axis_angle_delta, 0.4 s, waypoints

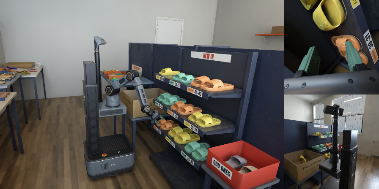R 429 -376 657, 76 -14 -64, -57 35 -75, 55. Base. Camera -360 -1817 1375, 37 89 -27, 93 -37 3

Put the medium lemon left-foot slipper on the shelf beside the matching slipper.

position: -2.4 9.5 5.8; rotation: 0.33 0.51 -0.79 29.3
base: 0.0 0.0 0.0
